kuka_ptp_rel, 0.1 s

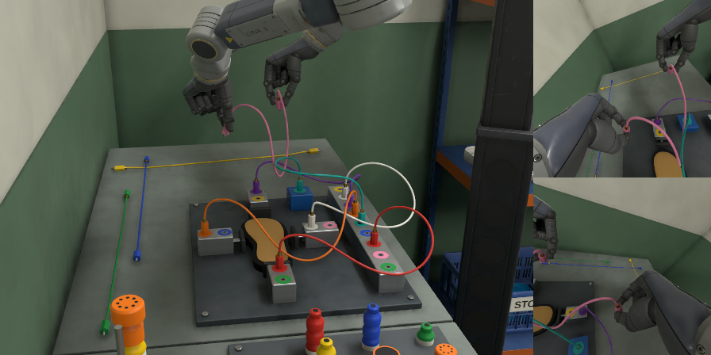R joints -5 90 -122 112 35 -75 143, 348 89 237, 2 28 -96, 100 0 2, 2, tips 12 35 124, 16 58 125, 7 45 62, -10 43 56, -22 42 51. L joints 90 81 -111 101 115 -46 -40, 380 285 237, -15 -24 -96, -77 63 -3, 2, tips 16 -34 125, 17 -58 126, 7 -45 62, -10 -43 56, -22 -42 51. Torso joints 760. Base. Camera -140 1314 593, 36 -85 -38, -92 -39 0

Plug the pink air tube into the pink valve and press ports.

R: PTP_REL {A1 3.22, A2 -3.09, A3 0.35, A4 -0.23, A5 -6.06, A6 3.35, A7 -0.49}
R: GRIP(0.0)
R: SET_thumb({thumb_x 0.0, thumb_y 2.0, thumb_z -1.0})
R: SET_index({index_x -0.1, index_y -2.0, index_z -1.0})
L: PTP_REL {A1 1.98, A2 -0.52, A3 -0.73, A4 -0.11, A5 2.08, A6 -2.09, A7 -1.10}
L: GRIP(0.0)
L: SET_thumb({thumb_x -2.0, thumb_y 0.4, thumb_z -0.7})
